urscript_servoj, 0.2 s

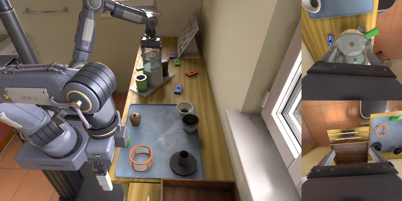R joints 46 7 37 71 -24 99 -14, 389 -419 478, 0 0 -100, 0 100 0, 110. L joints 27 18 0 88 -19 66 60, 423 449 279, 0 -1 -100, -98 18 0, 95. Torso joints 575. Base. Camera 519 -694 909, -8 76 -65, 100 7 -5
servoj([0.8023, 0.1235, 0.6493, 1.2324, -0.4242, 1.7365, -0.2449]) # right
rq_move(0) # right
servoj([0.4675, 0.3173, 0.0052, 1.5402, -0.3371, 1.1503, 1.0485]) # left
rq_move(35) # left
set_torso([0.575])
set_base([0.000, 0.000, 0.0000])

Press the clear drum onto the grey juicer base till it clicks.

servoj([0.5158, 0.3411, -0.0439, 1.4412, -0.2998, 1.1827, 1.1035]) # left
rq_move(20) # left
